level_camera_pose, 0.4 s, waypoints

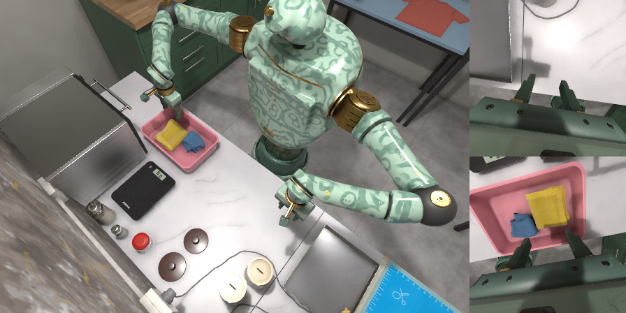R -259 856 701, -3 100 -1, -76 -1 65, 70. L 178 846 273, 0 100 0, -72 0 70, 49. Base. Camera 1026, 0 87 49, 100 0 0
R435714425497600499424499565070 L544711318500600500428500570049 B500500500

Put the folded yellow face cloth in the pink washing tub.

done
